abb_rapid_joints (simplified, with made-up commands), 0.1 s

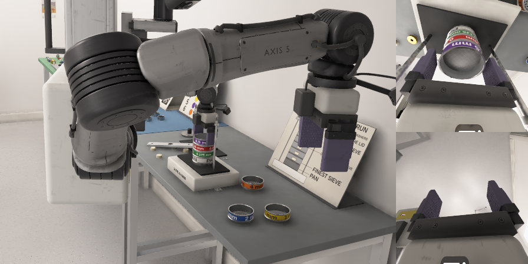R joints -1 122 18 101 125 -98 18, 386 -470 483, 0 0 -100, 0 -100 0, 94. L joints 85 95 -95 108 87 -81 32, 357 572 159, 0 0 -100, 34 -94 0, 94. Torso joints 350. Base. Camera 107 -1139 721, 12 95 -30, 99 -11 5
T_ROB_R: MoveAbsJ [-1.2,122.0,17.6,100.5,124.7,-97.8,18.4], v10, fine, tool0;
T_ROB_R: g_MoveTo 94.0;
T_ROB_L: MoveAbsJ [85.3,95.3,-94.9,107.6,87.3,-80.6,32.4], v10, fine, tool0;
T_ROB_L: g_MoveTo 94.0;
Set_torso [350.4];
Set_base [0.0,0.0,0.0];

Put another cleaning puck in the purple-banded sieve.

T_ROB_L: MoveAbsJ [85.4,95.4,-94.7,107.7,87.4,-80.9,32.4], v10, fine, tool0;
Set_base [0.0,0.1,0.0];
